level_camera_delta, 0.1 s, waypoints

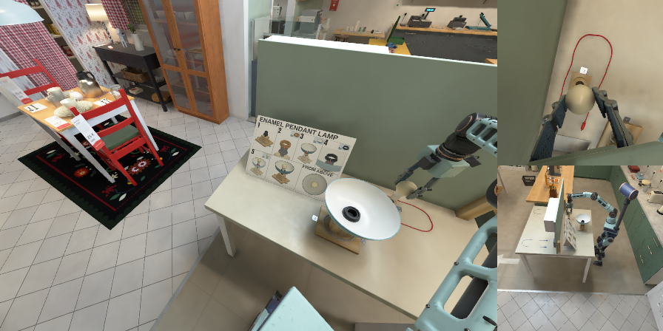R 622 537 379, 0 100 1, 7 1 -100, 57. Base. Head 48 47. Camera 670, 0 73 68, 100 0 0

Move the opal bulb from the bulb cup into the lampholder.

R458420484500478500494 B500500500 E500500
